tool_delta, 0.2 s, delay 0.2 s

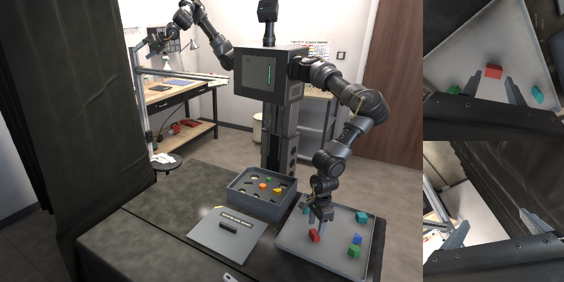R -380 157 1455, -86 50 7, -31 -41 -86, 110. L 377 750 766, 0 100 0, -18 0 98, 52. Base. Camera 815, -2 43 90, 100 4 0

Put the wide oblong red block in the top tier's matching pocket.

R500500500 L500500510500500500501 B500500500
